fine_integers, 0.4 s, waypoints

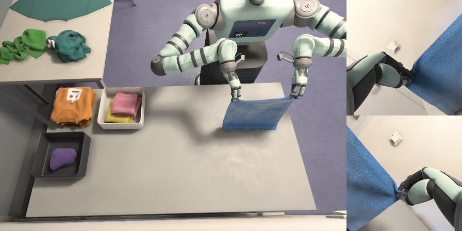R 489 -134 1018, 43 6 -90, 89 13 43, 0, tips 13 37 102, 19 47 105, 4 48 104. L 488 112 1017, 44 -5 -90, -89 10 -44, 0, tips 11 -36 104, 19 -38 104, 2 -47 106. Base. Camera 923 -379 1797, -42 -1 -91, 3 100 -3
48872,-13382,101757,18387,21246,4845,0,1309,3670,10243,1877,4708,10459,403,4759,10423,48817,11236,101680,-18631,20905,-4854,0,1147,-3567,10420,1905,-3844,10400,234,-4652,10613,0,0,0

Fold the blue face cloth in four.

49268,-12906,104898,18994,20251,4884,0,1462,4636,9843,1748,3803,10082,410,4487,10292,49218,11881,104836,-19115,20108,-4841,0,1436,-5157,9722,1687,-3168,10071,346,-3872,10250,-3,-9,1
